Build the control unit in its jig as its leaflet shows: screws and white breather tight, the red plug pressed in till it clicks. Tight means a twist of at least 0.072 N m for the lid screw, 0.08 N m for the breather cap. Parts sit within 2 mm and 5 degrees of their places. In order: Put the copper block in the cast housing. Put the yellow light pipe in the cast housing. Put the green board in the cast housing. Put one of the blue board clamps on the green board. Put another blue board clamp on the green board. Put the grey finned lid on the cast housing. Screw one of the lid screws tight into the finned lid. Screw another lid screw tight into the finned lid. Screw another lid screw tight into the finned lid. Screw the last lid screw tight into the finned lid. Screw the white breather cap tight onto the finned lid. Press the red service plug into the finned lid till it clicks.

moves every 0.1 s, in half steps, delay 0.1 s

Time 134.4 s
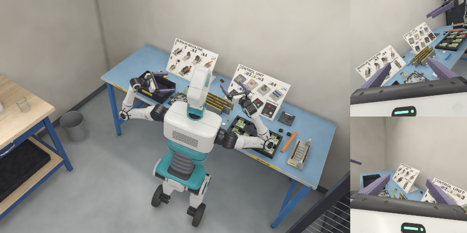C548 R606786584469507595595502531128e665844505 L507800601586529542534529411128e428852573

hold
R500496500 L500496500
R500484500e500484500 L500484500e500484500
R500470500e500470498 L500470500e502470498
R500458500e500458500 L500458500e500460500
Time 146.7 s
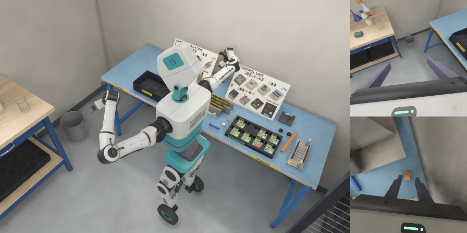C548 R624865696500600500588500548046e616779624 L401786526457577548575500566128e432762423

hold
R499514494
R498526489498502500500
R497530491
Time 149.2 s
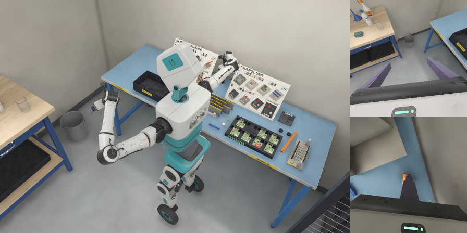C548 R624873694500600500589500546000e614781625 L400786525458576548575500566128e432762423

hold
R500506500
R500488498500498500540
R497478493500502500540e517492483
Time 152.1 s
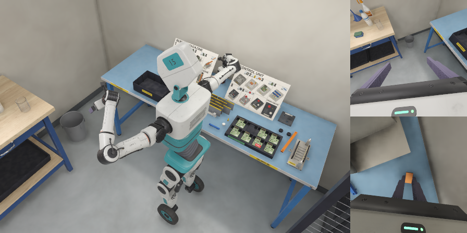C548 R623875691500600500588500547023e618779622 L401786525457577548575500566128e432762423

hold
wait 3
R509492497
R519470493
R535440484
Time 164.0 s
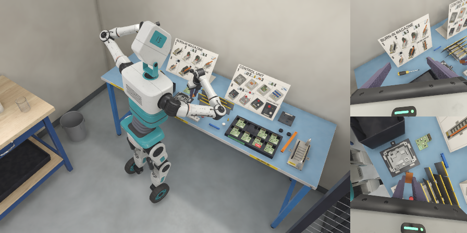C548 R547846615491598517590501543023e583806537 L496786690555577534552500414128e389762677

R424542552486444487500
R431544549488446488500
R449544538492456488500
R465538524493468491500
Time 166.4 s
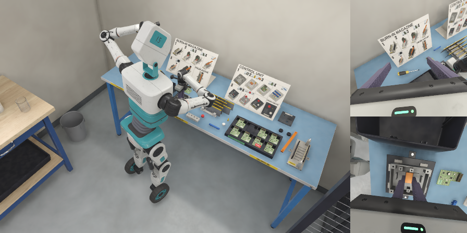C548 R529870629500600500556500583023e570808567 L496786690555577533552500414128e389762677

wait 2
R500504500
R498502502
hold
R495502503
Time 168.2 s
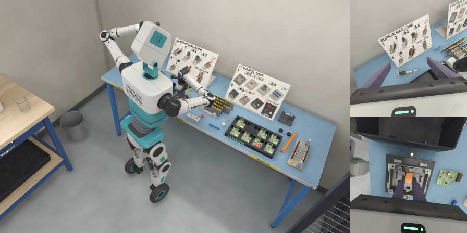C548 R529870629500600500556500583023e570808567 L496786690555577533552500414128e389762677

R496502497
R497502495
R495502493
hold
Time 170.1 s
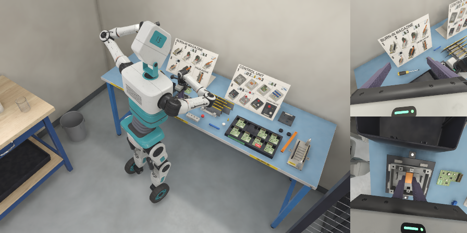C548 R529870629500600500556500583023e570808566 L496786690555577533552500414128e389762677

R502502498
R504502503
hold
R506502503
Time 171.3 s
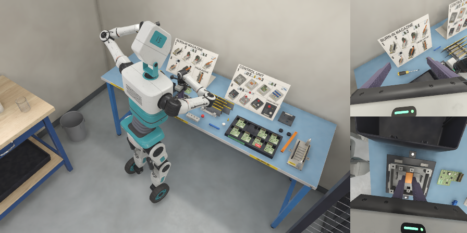C548 R529870629501600500556500583023e570808567 L496786690555577533552500414128e389762677

hold
R500502502
hold
hold
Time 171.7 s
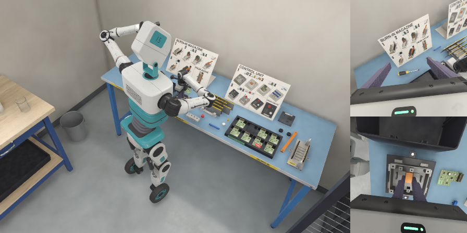C548 R529871629500600500556500583023e570808567 L496786690555577533552500414128e389762677

hold
R500504500
R500506500
R500508500
R500506500500500500514
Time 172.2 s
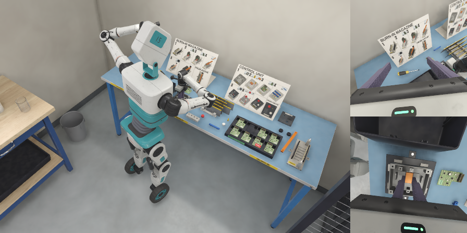C548 R529871629500600500556500583023e570809566 L496786690555577533552500414128e389762677

R500504500500500500506
hold
hold
hold
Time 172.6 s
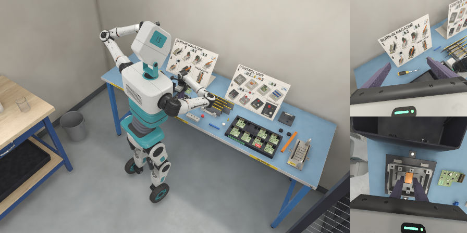C548 R529872629500600500556500583037e570809566 L496786690555577533552500414128e389762677

hold
hold
hold
R500484500
R500466500
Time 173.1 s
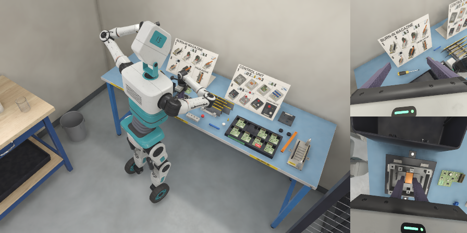C548 R529872629500600500556500583029e570809566 L496786690555577533552500414128e389762677

R502446498502504502500
R509432493503510505500
R533428483505518507500
R554434471508526512503
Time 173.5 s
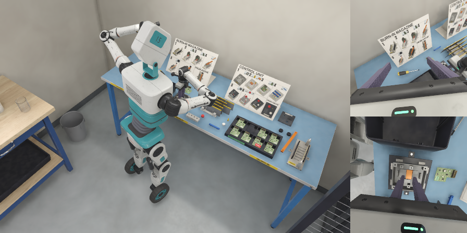C548 R530861628498600502559500581029e572804565 L496786690555577533552500414128e389762677

R570448459510528512500
R579464455510528512500
R583476454510528512500
R587484454510526510500
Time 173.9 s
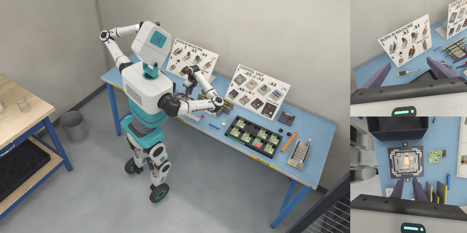C548 R544849620491599511574500567031e582801548 L496786690555577533552500414128e389762677

R589490453511526508500
R589494453511528508500
R592496451513528508500
R594498451513530506500
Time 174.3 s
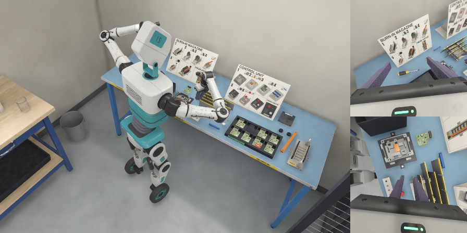C548 R564846610487597522587500550032e585801524 L496786690555577533552500414128e389762677

R594500451515530505500
R596502452515528505500
R596504450515528505500
R596508452516530503500
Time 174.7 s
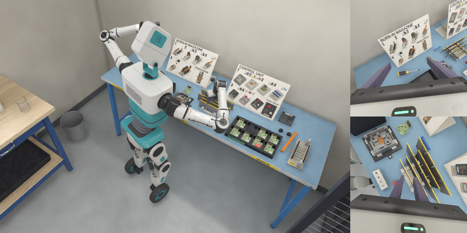C548 R585846599489593536596500529032e582800502 L496786690555577533552500414128e389762677

R596514452514530502500
R594522451514530502500
R589534455516530501500
R582546459516528499500
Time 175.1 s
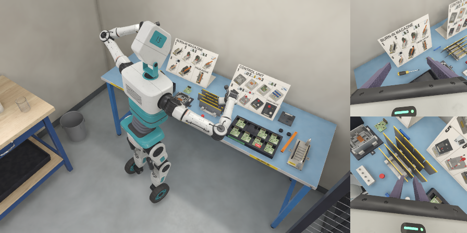C548 R606849588496588548600501507032e577798488 L496786690555577533552500414128e389762677

R560552472513524498500
R533548483511518498500
R513530494
hold
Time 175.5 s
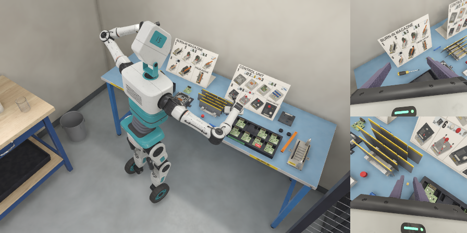C548 R619860581506582557599501489032e573798481 L496786690555577533552500414128e389762677

hold
R498500500
R498502500500502500500
R498508500500504500500
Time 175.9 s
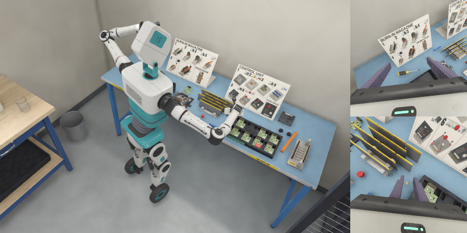C548 R620861581507582557599500488032e572798481 L496786690555577533552500414128e389762677

R496514501500504500500
R496518501500506500500
R498518502500506500500
R500516500
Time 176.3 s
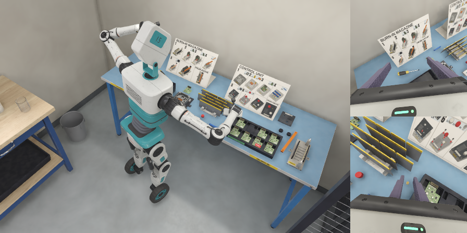C548 R619864581509582557599500485032e572799481 L496786690555577533552500414128e389762677

R498518500
R500518500
R500518500
R500518500
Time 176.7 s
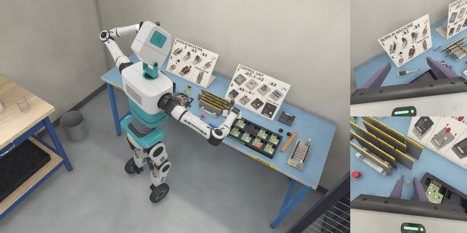C548 R619868581509582557599500483032e572800481 L496786690555577533552500414128e389762677

R500516500
hold
hold
R500500500500500500468
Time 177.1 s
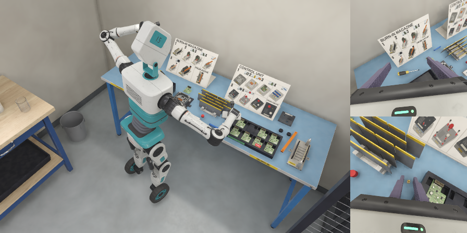C548 R619871581509582557599500483032e572801481 L496786690555577533552500414128e389762677

hold
hold
hold
hold
hold
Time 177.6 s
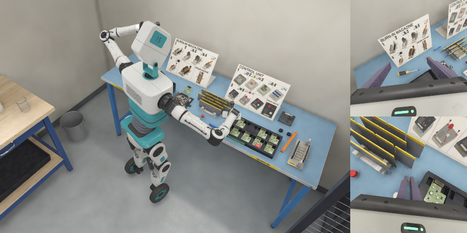C548 R619871581509582557599500483009e572801481 L496786690555577533552500414128e389762677

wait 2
R500480500500502500500
R500456502500504500500
R493428505498510500500
R484408509500514500500
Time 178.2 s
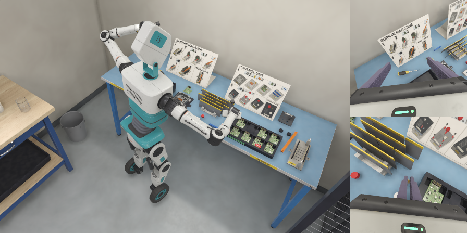C548 R619866581510582557598500482009e572799480 L496786690555577533552500414128e389762677

R472402520500516500500
R458410529500516500500
R445424539500518500500
R431438545500518502500
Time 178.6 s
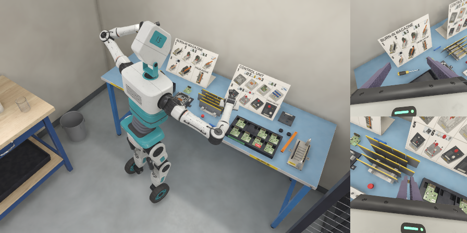C548 R611844586519582554595499468009e573794480 L496786690555577533552500414128e389762677

R422452551500516502500
R417466555500516500500
R415476556502518500500e532520571
R415484556502518502500e533520589
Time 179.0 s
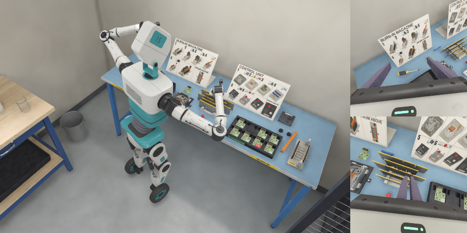C548 R596834596525582552591499458009e577797489 L496786690555577533552500414128e389762677

R413492558500516502500e532524607
R411500558500516500500
R411504558500512500500
R411506558500506502500
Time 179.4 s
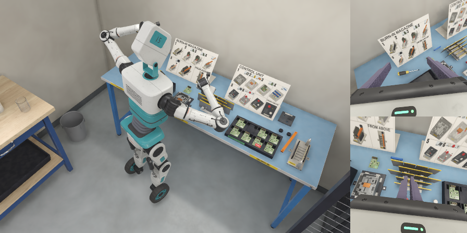C548 R577832609531582548584500446009e584802511 L496786690555577533552500414128e389762677

R411512558
R411520556e487502607
R414530554e483490599
R418542553502500500500e481484588
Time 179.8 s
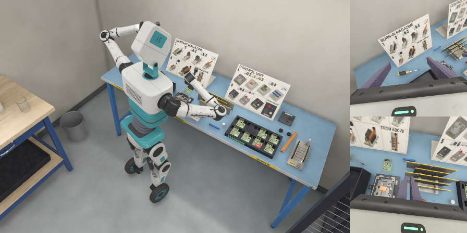C548 R557835622532582547583500444009e583805538 L496786690555577533552500414128e389762677

R429560547e473502572
R443572537
R464572522
R482558509
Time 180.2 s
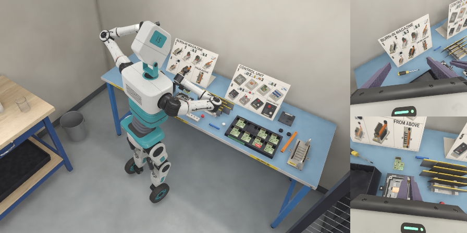C548 R541848632533582547582500443009e577806555 L496786690555577533552500414128e389762677

R493532503
R498512500
R500502500
hold
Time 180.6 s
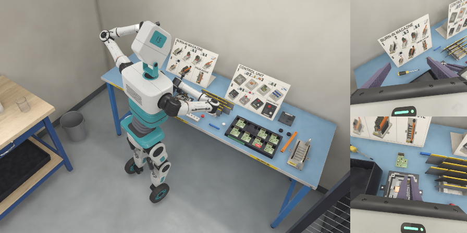C548 R539856633532582548583501444009e576811555 L496786690555577533552500414128e389762677

hold
R502508498
R502516498
R500520498498500498500
R500518498
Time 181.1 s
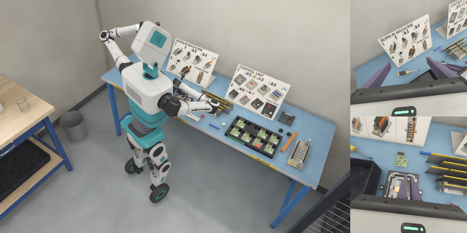C548 R539858633532582547583500444009e575812554 L496786690555577533552500414128e389762677

R500516498
R500514498
R500512500
R500512500
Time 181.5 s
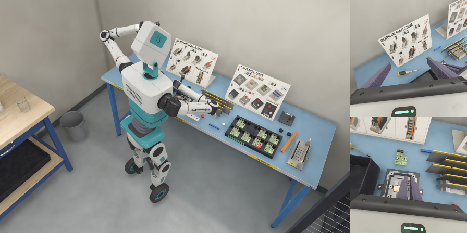C548 R539861633533582547583499444009e575813554 L496786690555577533552500414128e389762677

R500512500
R500510500
R500506500
hold
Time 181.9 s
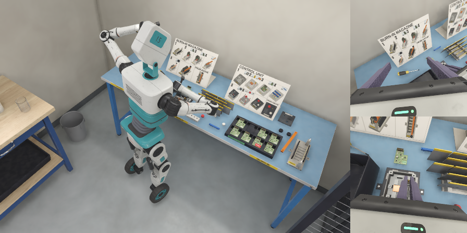C548 R539864633533582547583499444009e575815553 L496786690555577533552500414128e389762677

hold
R500506500
R502510500
R502510500
